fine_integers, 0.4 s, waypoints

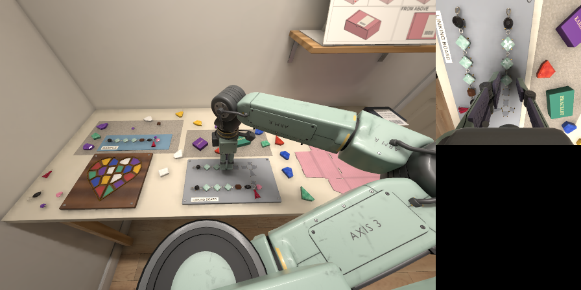R 547 -108 831, 0 -1 -100, 99 -15 0, 31. Base. Head -11 49. Camera 233 -15 1289, 65 -13 -75, -20 -98 0
54721,-10825,83125,23742,20507,-64,3145,0,0,0,-1975,8467

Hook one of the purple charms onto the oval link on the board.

64664,2217,84195,20602,23628,45,3146,17,-5,3,-1966,8464
